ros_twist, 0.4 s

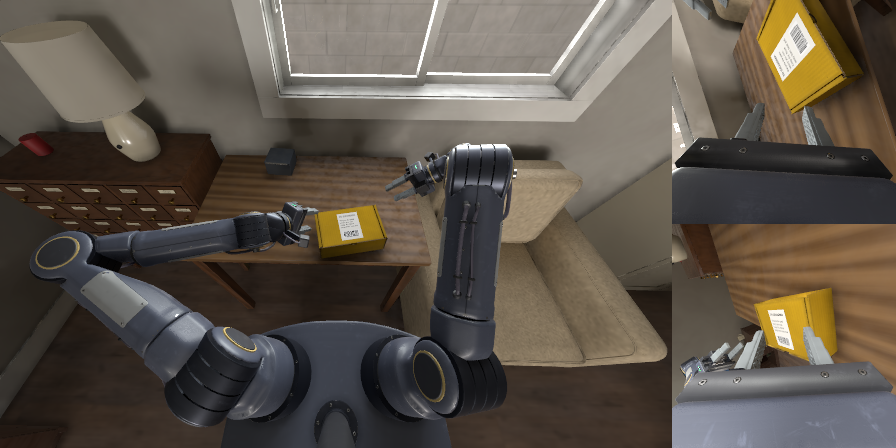R 580 -198 938, 1 77 -64, -4 -64 -77, 51. L 456 79 948, 60 -47 -64, -51 39 -77, 51. Base. Head 0 54. Camera 46 0 1504, 58 0 -81, 0 -100 0

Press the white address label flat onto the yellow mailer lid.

right_twist: {linear: {x: 0.001, y: -0.007, z: 0.002}, angular: {x: 0.00, y: 0.00, z: 0.00}}
right_gripper: {position: 0.051}
left_twist: {linear: {x: 0.000, y: 0.006, z: 0.001}, angular: {x: 0.00, y: 0.00, z: 0.00}}
left_gripper: {position: 0.051}
cmd_vel: {linear: {x: 0.000, y: 0.000}, angular: {z: 0.000}}
head: {pan: 0.00, tilt: 0.00}
